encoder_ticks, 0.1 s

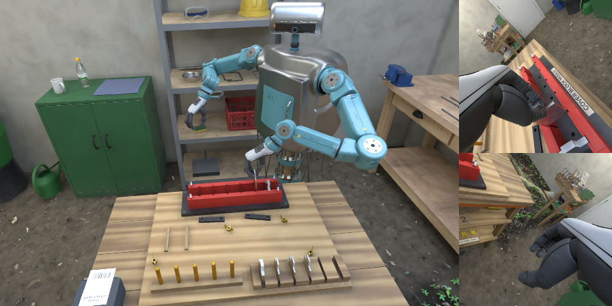R joints 42 66 -49 137 38 -80 63, 403 -257 1025, 0 1 -100, 100 0 0, 40, tips 15 19 124, 21 74 126, 4 74 125. L joints 40 59 -51 132 44 -68 35, 402 188 1005, 1 -1 -100, -87 49 -1, 0, tips 15 -38 124, 21 -53 126, 4 -54 125. Torso joints 394. Base. Camera 989 891 1716, -46 -69 -56, -82 57 -3
2521,2798,1486,3607,2479,1139,2766,40,15,19,124,21,74,126,4,74,125,2507,2714,1473,3553,2551,1273,2447,0,15,-38,124,21,-53,126,4,-54,125,394,0,0,2048

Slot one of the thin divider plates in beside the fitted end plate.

2520,2799,1486,3607,2479,1139,2766,40,15,19,124,21,74,125,4,74,125,2479,2723,1475,3565,2505,1299,2471,0,17,-52,119,20,-44,122,4,-51,123,394,0,0,2048
